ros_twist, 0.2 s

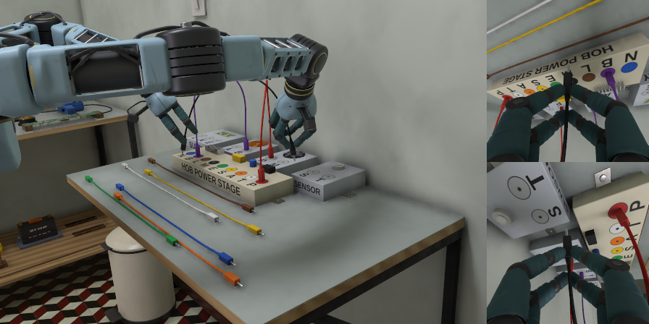R 660 -169 926, 21 48 -85, -93 37 -2, 4, tips 18 -10 129, 19 11 130, -19 5 128, -19 -4 128. L 518 50 926, 49 -19 -85, 37 93 1, 4, tips 19 9 129, 19 -11 130, -19 -5 128, -19 5 128. Base. Camera -4 -941 1199, 54 78 -30, 81 -58 -7

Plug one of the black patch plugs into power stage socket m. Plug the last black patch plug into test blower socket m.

right_twist: {linear: {x: 0.068, y: 0.140, z: -0.028}, angular: {x: 0.41, y: -0.14, z: -0.38}}
right_gripper: {position: 0.000}
right_thumb: {thumb_x: 0.000, thumb_y: -0.005, thumb_z: 0.005}
right_index: {index_x: 0.000, index_y: -0.005, index_z: -0.005}
right_middle: {middle_x: 0.000, middle_y: 0.000, middle_z: 0.000}
right_ring: {ring_x: 0.000, ring_y: 0.000, ring_z: 0.000}
left_twist: {linear: {x: 0.093, y: -0.017, z: -0.027}, angular: {x: -0.14, y: -0.37, z: 0.31}}
left_gripper: {position: 0.000}
left_thumb: {thumb_x: 0.000, thumb_y: 0.000, thumb_z: 0.000}
left_index: {index_x: 0.000, index_y: 0.000, index_z: 0.000}
left_middle: {middle_x: 0.000, middle_y: 0.000, middle_z: 0.000}
left_ring: {ring_x: 0.000, ring_y: 0.000, ring_z: 0.000}
cmd_vel: {linear: {x: 0.000, y: 0.000}, angular: {z: 0.00}}
